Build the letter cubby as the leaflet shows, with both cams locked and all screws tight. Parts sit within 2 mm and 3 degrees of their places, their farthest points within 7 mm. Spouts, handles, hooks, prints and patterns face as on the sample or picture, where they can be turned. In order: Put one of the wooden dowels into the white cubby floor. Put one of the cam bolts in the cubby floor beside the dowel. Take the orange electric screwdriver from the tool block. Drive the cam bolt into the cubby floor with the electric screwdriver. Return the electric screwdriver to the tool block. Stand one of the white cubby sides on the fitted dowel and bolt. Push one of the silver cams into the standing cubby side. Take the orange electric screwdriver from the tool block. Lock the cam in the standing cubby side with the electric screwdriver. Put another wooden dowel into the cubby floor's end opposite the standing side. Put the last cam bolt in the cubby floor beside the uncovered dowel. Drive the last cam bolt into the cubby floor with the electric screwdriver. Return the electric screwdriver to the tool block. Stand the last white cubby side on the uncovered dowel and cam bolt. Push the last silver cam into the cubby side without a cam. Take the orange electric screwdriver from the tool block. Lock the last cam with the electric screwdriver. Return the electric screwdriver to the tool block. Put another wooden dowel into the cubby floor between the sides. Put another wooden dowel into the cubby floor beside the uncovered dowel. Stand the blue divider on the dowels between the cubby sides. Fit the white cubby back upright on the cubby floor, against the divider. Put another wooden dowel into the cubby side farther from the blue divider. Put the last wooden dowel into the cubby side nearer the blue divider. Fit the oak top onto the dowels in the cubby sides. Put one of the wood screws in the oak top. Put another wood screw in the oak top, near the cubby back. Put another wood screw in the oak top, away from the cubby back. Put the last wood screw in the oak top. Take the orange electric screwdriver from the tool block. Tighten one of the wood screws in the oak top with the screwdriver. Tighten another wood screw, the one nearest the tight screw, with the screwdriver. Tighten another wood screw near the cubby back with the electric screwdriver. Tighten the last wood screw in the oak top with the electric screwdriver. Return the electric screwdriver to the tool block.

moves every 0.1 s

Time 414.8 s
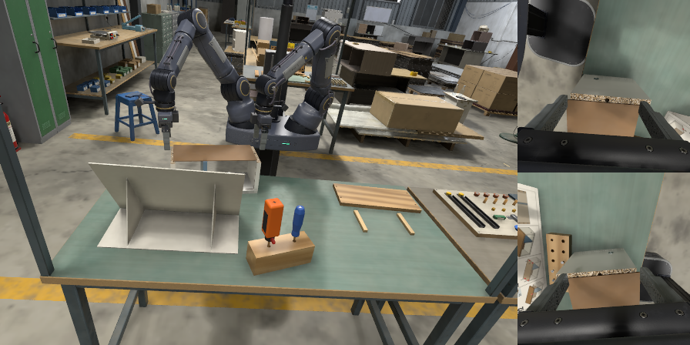C529 R429628511502600501479500598104e441528576 L516628529498600500522500402104e570522564

R502499501 L502500502
R503499501 L503500502
hold
hold
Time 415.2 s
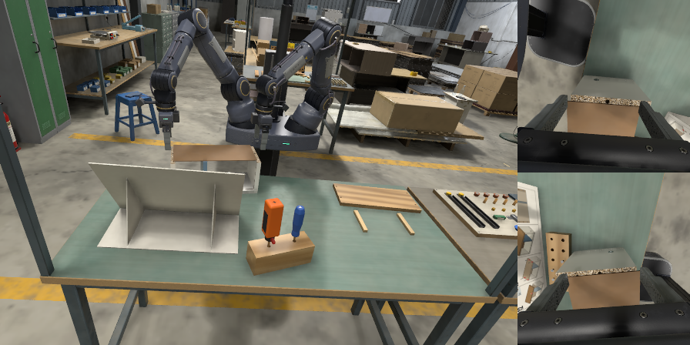C529 R429628511502600501479500598104e441528576 L516628530498600500522500402104e570521564

hold
R518498501499500500460 L516499498
R536498500499500500460 L533499496
R552496499500500500460 L548500494
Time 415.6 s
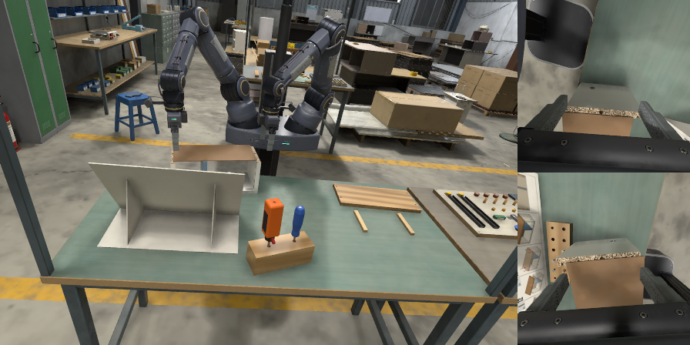C529 R439628511502600500479500598100e443526576 L525628528498600500522500402104e575520565

R558496499 L555500494
R561496499499501501460 L558500493
R560495499496502502460 L558499493
R553494497489506507462 L558499493
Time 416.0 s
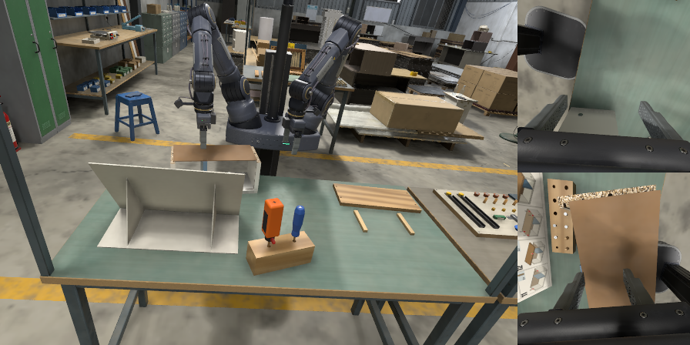C529 R464626510499600496481504598048e449523575 L550628526498600500522500402104e590518568

R546494495482511512500 L557500493
R543494495478513512500 L556500493500500499500
R539493495478512510500 L552500494
R538493495478512509500 L550500494
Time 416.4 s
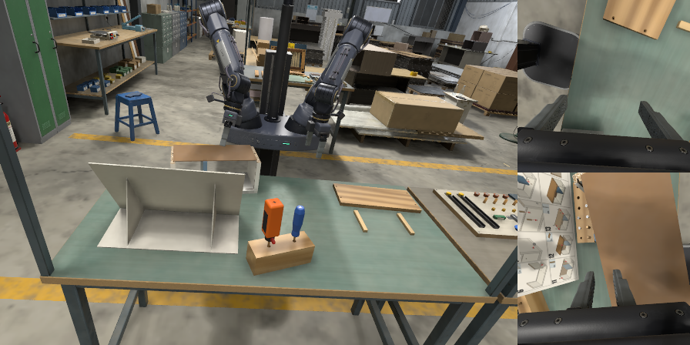C529 R484623508477590464497537593026e463517575 L576628523498600500522500402104e604517574

R538493495477511509500 L549500494
R539492495476511508500 L551499493
R542491495474511508500 L555499493
R543490495472511507500e552509468 L556500493500500499500
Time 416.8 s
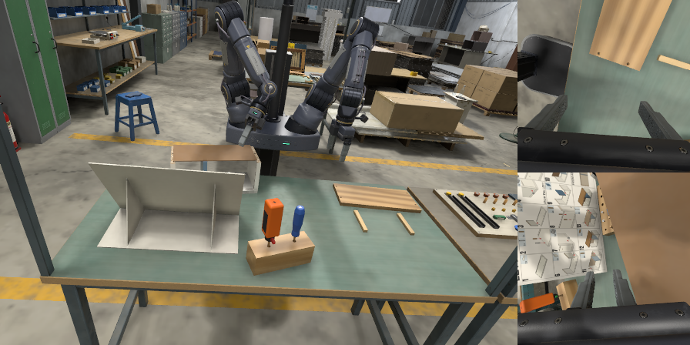C529 R500620506462571441503564576026e476518568 L597628520498600500522500402104e610517577

R544489495471509506500 L556500492
R545489496470508505500 L552500493
R545490497470507505500 L543499495
R544490497471506505500 L528499497
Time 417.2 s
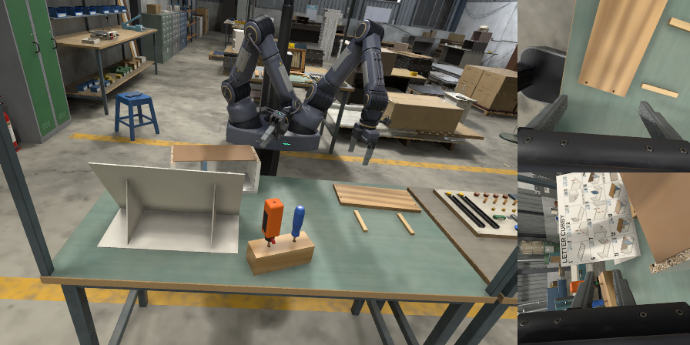C529 R520616504450537421504591541026e505526558 L618628517499600500522500402104e616519578

R544490498471505504500 L513499499
R540491499472503504500 L502499501
R533493500476502503500
R524495500483501502500e536522508
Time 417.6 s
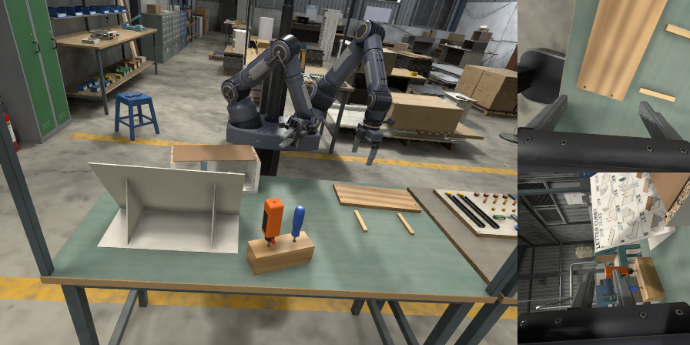C529 R537613504446503416501600503026e532539558 L620628517499600500522500402104e616519578

R511497501492500501500e519511507
R501499501
hold
hold
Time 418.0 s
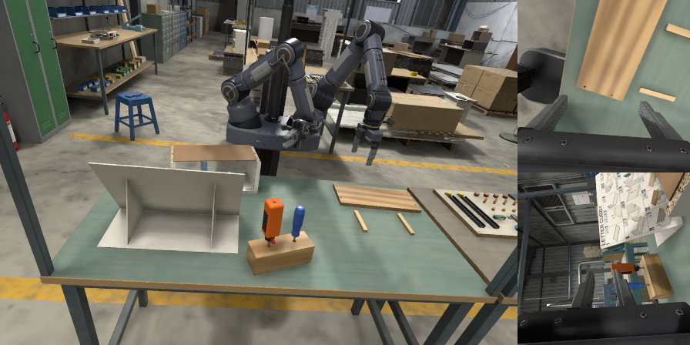C529 R538612504446500416500600500026e537542560 L619628517499600500522500402104e616519578

hold
hold
R498500501 L498499501
R497500500 L497499500
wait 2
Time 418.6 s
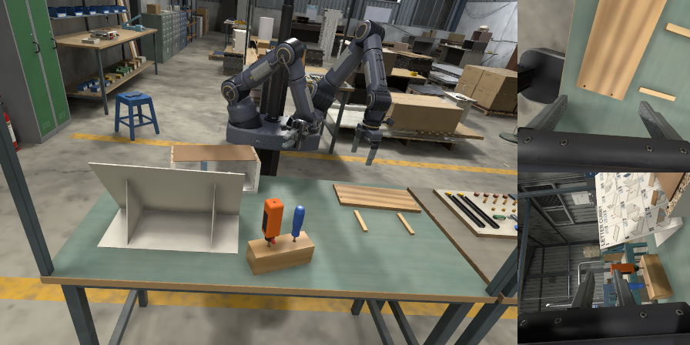C529 R538613504446500416500600500026e536542560 L619628517499600500522500402104e616519578

hold
B500499501
B497495503
B493487507
B489479512
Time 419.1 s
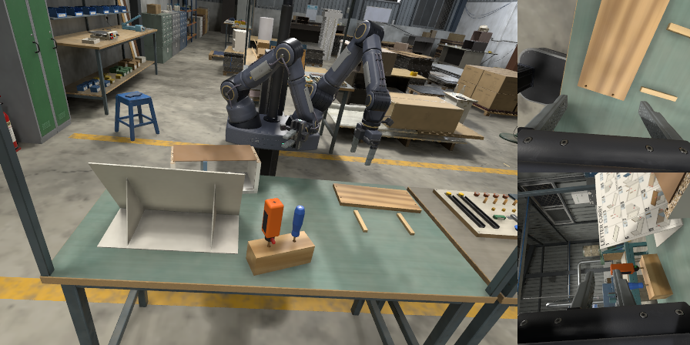C529 R537613505447500415500600500026e534542561 L618628519499600500523500403104e614519580

B486471518
B482465521
B479457526
B477453528
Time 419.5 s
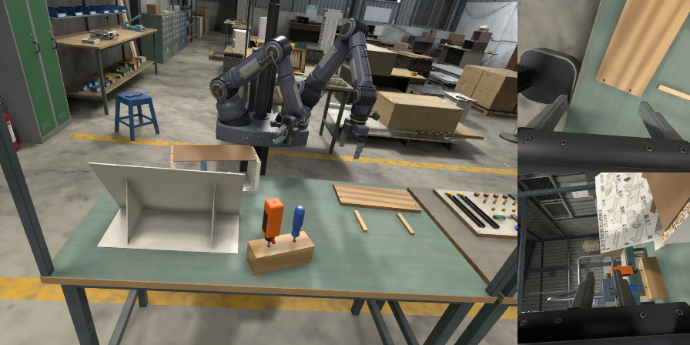C529 R529612512452500412500600500026e523542568 L609628532499600500529500404104e601519592

L499499501 B474447532
B472443533
B470439536
B470438537
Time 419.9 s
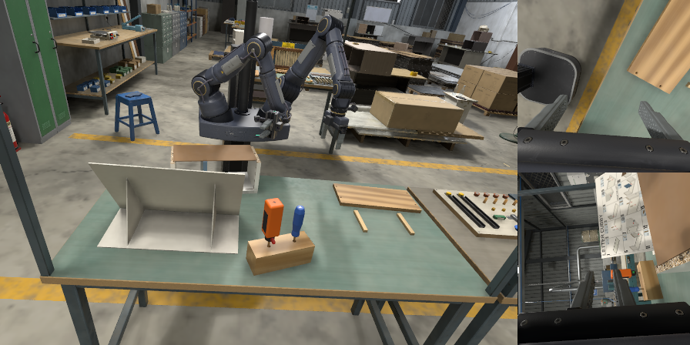C529 R515613524461500408500600500026e503542579 L592628551499600500538500408104e579519610

B471438537
B471438537
B471440536
B471440536
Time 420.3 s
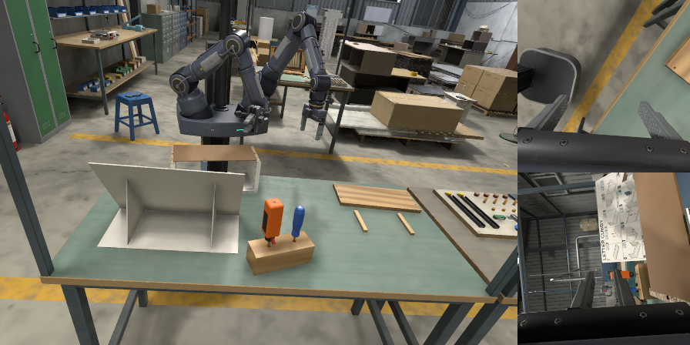C529 R499613533472500404500600500026e481542587 L572628569499600500548500413104e552519627

B473445533
B474448531
B477455527
B481462523
